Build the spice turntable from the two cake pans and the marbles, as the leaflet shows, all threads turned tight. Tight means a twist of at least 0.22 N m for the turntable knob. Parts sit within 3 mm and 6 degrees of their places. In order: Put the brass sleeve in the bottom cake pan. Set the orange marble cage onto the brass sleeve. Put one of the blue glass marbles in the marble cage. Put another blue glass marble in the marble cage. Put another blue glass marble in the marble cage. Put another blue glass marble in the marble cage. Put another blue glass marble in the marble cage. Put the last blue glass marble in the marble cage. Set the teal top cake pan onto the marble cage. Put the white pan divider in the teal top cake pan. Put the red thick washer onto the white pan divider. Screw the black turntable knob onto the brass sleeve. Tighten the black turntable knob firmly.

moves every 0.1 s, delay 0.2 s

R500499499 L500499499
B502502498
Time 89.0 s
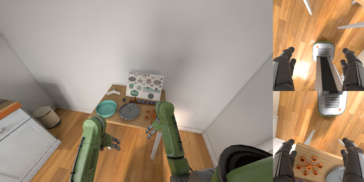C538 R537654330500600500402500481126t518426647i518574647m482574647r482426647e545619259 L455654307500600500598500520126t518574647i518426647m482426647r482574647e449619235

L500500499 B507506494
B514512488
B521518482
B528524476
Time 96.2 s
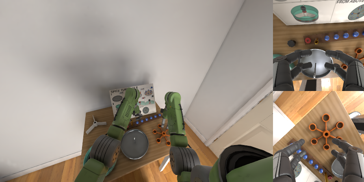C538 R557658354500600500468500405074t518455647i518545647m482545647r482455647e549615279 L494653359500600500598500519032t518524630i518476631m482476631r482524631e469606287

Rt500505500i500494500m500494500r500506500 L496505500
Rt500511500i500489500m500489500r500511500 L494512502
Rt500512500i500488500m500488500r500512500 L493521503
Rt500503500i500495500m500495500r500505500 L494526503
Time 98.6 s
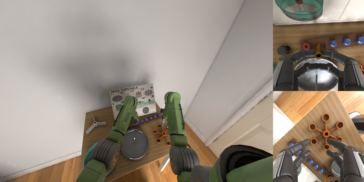C538 R557658354500600500468500405045t518469647i518530646m482531646r482470646e549615279 L492671360500600500598500520010t519513630i518487630m482494627r482506627e467615287

L508477461500495500500t500498498i500503498m500496501r500504501
L509475457500495500500t500498499i500503499
L509474456499495500500i500504498m500499500r500501500
L508475455499494500500t500496498i500507497m500502499r500498499
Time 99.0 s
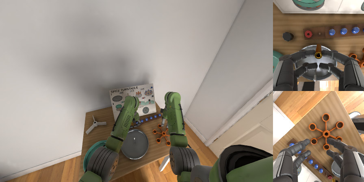C538 R557658354500600500468500405045t518469647i518531646m482531646r482470646e549615279 L494661348500600501597499526011t519513630i518486630m482490628r482510628e467615279

L508477455499495500500t500494497i500509496m500505498r500495498
L507480457499495501500t500494496i500509495
L505485464498496501500t500493496i500510495m500505498r500495498
L504489473498497500500t500493497i500509496m500502499r500498499
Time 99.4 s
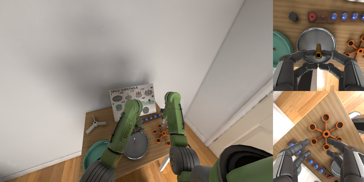C538 R557658354500600500468500405045t518469647i518531646m482531646r482470646e549615280 L498651330501600502594499533010t519513630i518487630m482492627r482508627e465614265

L502494484499498500500t500494498i500508497m500501500r500499500
L500498493t500495498i500507497m500500501r500500501
Lt500496498i500506497m500498501r500502501
Lt500497498i500505498m500497501r500503501
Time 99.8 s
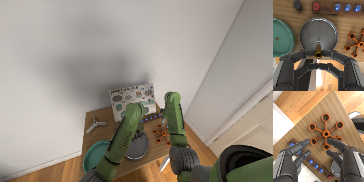C538 R557658354500600500468500405045t518469647i518531646m482531646r482470646e549615280 L499647321500600501593500537010t519512631i518486630m482493627r482507627e464612258

Li500504498m500497501r500503501
Lt500498499i500503499
Lm500498501r500502501
Li500504498m500499500r500501500
Lt500497498i500505497m500501500r500499500
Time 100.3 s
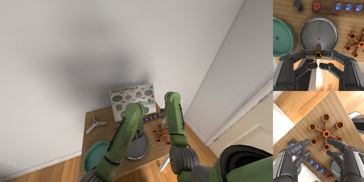C538 R557658354500600500468500405045t518469647i518531646m482531646r482470646e549615280 L499647321500600500593500537011t519513631i518486631m482490629r482510629e464611257

Lt500496498i500506497
Lt500495497i500507497m500502499r500498499
L499501500m500502499r500498499
L498506504i500506497
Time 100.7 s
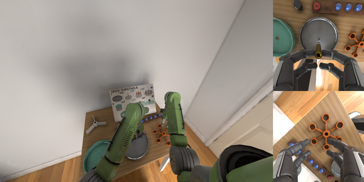C538 R557658354500600500468500405045t518469647i518531646m482531646r482470646e549615280 L499647321500600500593500537011t519513631i518486631m482490629r482510629e464611258

L498509505t500496498
L498510503m500499500r500501500
L499510501i500505498m500499501r500501501
L499511499t500497498i500504498m500498501r500502501
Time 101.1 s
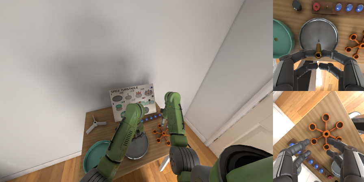C538 R557658354500600500468500405045t518469647i518531646m482531646r482470646e549615280 L499650323500600500593500537011t519513631i518486631m482492628r482508628e464613259

L500514498e499507499
L500521498e498507497
L500526498e498510496
L499528498
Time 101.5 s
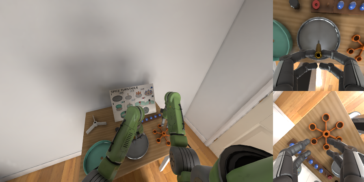C538 R557658354500600500468500405045t518469647i518531646m482531646r482470646e549615280 L499656323500600500593500537011t519513631i518486631m482490629r482510629e464616258

L499527499i500505498
L499526499m500501500r500499500
L499522499t500498499i500503499
L500516499t500500501i500501500m500499500r500501500
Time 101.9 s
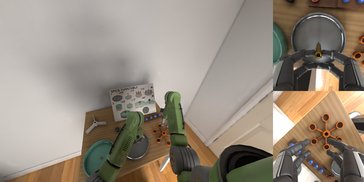C538 R557657354500600500468500405045t518469647i518531646m482531646r482470646e549614280 L499667323500600500593500537011t519513631i518486631m482490629r482510629e463621257

L500508499t500501500i500499500
L499503499t500502499i500498499m500497500r500503500
L499500499t500502499i500498499m500497500r500503500
Lt500503500i500497500m500496500r500504500
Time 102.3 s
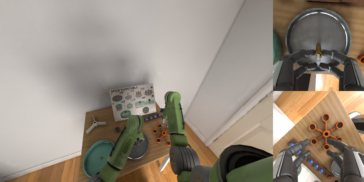C538 R557657354500600500468500405045t518469647i518531646m482531646r482470646e549614280 L499673323500600500593500537013t519514632i518485631m482490629r482510629e463625256

Lt500508500i500492500m500491501r500509501
Lt500510500i500491500m500489501r500511501
R499499498500499500500 L499497499t500507499m500490501r500510501
R499501496500495500500 L499489499t500503500i500497500
